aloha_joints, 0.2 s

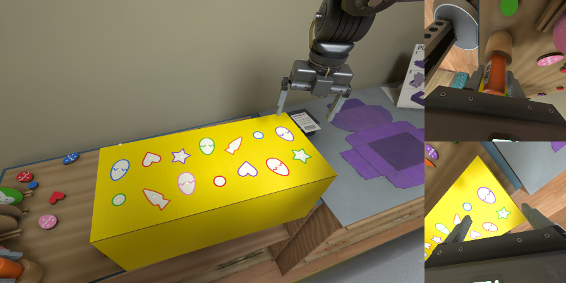R joints 141 48 -129 119 -76 28 2, 438 -366 349, 0 0 -100, -49 -87 0, 110. L joints 98 76 -124 112 -48 18 35, 386 393 107, 0 -51 -86, 100 0 0, 48. Torso joints 758. Base. Head -18 47. Camera 126 -25 674, 65 -21 -73, -31 -95 0
[1.705, 1.328, -2.157, 1.953, -0.833, 0.308, 0.613, 0.43, 2.453, 0.844, -2.248, 2.083, -1.334, 0.493, 0.041, 1.00, 0.758, 0.000, 0.000, 0.000, -0.316, 0.817]

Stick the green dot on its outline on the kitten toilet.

[1.707, 1.328, -2.157, 1.954, -0.835, 0.308, 0.614, 0.51, 2.453, 0.844, -2.248, 2.082, -1.334, 0.493, 0.040, 1.00, 0.758, 0.000, 0.000, 0.000, -0.316, 0.817]
